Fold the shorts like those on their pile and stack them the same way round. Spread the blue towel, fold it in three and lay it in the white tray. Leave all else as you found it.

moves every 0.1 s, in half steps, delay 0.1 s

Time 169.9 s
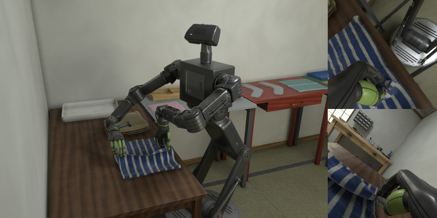C522 R443712612518583448527445421000t516543622i521557626m505557626r487550622l473553609e457664718 L505712624520580443527440425000t516453621i522441626m504444624r487448622l472445609e534643568

R498524512485498495500 L500520510483500495500
R500518510485500495500 L501514506483500493500
R501512506483500495500e527534486 L501510504485500493500
R501506504489500496500e520526487 L501504504490500496500
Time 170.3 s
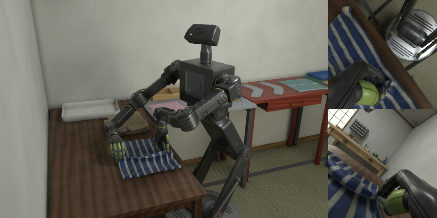C522 R442717614522576438525435429000t516543622i521557626m505557626r487550622l473552609e462671717 L504716626524571433524429433000t516453621i522441626m504444624r487448622l472445609e527645576

L502500502496502499500
hold
L502498498
hold
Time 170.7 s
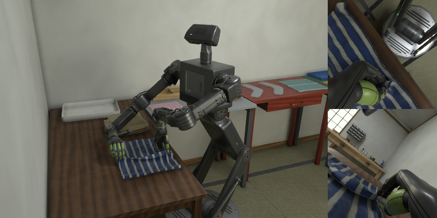C522 R442718615523572435524431432000t516543622i521557626m505557626r487550622l473552609e465674716 L504717626525567430522426437000t516453621i522441626m504444624r487448622l472445609e525645579

hold
hold
R502498498 L504498499
hold
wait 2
